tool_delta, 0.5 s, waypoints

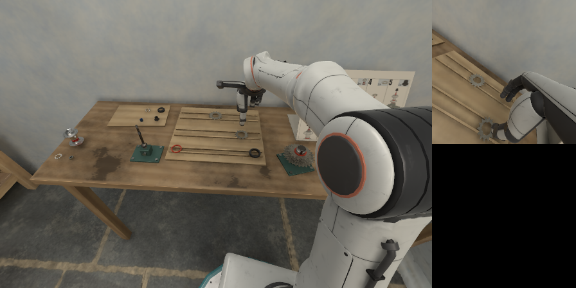R 113 498 650, 1 100 0, 7 0 100, 73, tips 22 19 177, 33 113 178, 9 113 178, -14 57 94, -30 55 85. Base. Camera 604, 0 73 69, 100 0 0

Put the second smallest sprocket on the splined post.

R623593538499501500501t500499500i501501500m500501500r500500500l501500500 B500500500
